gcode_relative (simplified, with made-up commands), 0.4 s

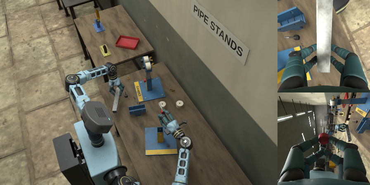R 441 81 1118, -16 98 7, -2 7 -100, 21, tips 18 -19 131, 19 19 131, -19 5 126, -19 -5 126. L 311 547 880, 0 -29 -96, -87 48 -14, 26, tips 19 21 130, 19 -21 131, -19 -21 131, -19 21 131. Base. Camera 66 -695 2375, 20 61 -77, 91 -40 -8

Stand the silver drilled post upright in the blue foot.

T1 G91 G1 X-18.6 Y-29.6 Z-43.1 A-1.3 B0.2 C-3.9 S6.7
T2 G91 G1 X34.4 Y-75.2 Z58.0 A-5.9 B-13.4 C-23.4 S10.7
